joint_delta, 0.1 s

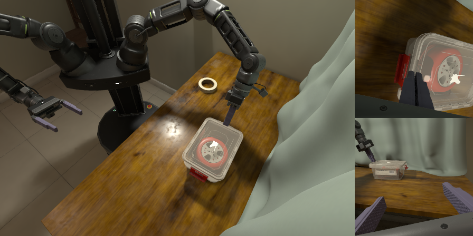R joints 28 33 -14 141 87 75 -19, 410 -126 158, 57 81 -12, 81 -54 23, 110. L joints -97 -45 -120 78 -34 61 21, 500 545 125, 31 -26 -91, 69 -60 41, 2. Torso joints 537. Camera 895 267 742, -59 9 -80, 15 99 0

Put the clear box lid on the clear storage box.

L497500499499500501502511
